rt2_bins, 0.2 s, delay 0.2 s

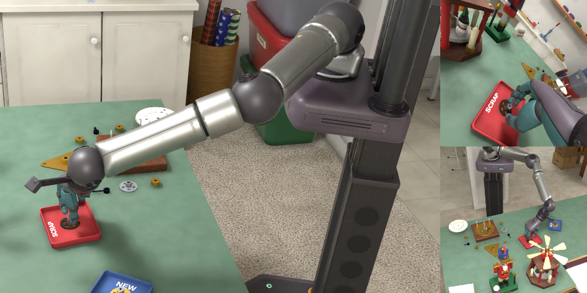R 598 305 40, -3 -4 -100, 51 -86 2, 24, tips 15 27 124, 24 66 125, 7 66 126, -10 41 64, -22 40 58. Base. Camera 260 1416 977, 2 -84 -54, -99 -9 11

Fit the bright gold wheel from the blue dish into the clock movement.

0 104 157 131 130 126 134 192 128 128 128 128 128 128 128 128 128 128 127 129 129 128 129 128 128 128
